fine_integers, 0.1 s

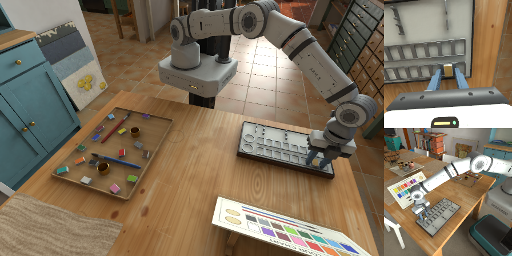R 316 678 38, 0 0 -100, -23 97 0, 33. Camera 866 519 574, -62 -36 -70, -52 86 1
31642,67775,3809,3684,-31147,27,3318

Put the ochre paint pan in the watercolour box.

31602,67897,3678,3690,-31147,-41,3839
